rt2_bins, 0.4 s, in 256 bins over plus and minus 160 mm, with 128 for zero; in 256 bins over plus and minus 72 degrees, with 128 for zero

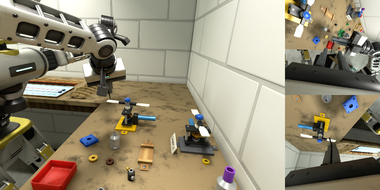R 412 -22 1044, -11 65 -75, -92 -35 -16, 2. L 381 53 1117, 12 -69 -71, 12 -70 70, 32. Base. Camera 553 -536 1210, -5 94 -33, 100 6 3

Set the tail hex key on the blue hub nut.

0 120 131 131 129 143 113 254 130 119 119 128 128 128 182 128 128 128
